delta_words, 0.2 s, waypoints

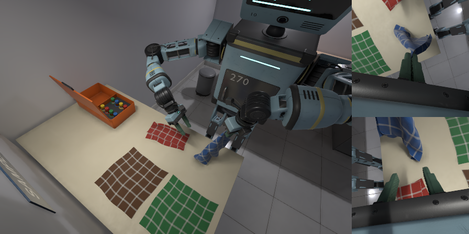R 88 658 511, 56 75 -35, -53 1 -85, 51. L 253 535 397, -9 98 20, 94 2 34, 2. Base. Camera 831, 4 74 67, 100 -6 0

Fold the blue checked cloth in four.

R right 4 up 4 near 5 tipnear 2 tipright 3 L right 5 up 30 near 5 tipaway 4 ccw 7 tipleft 1 close 2
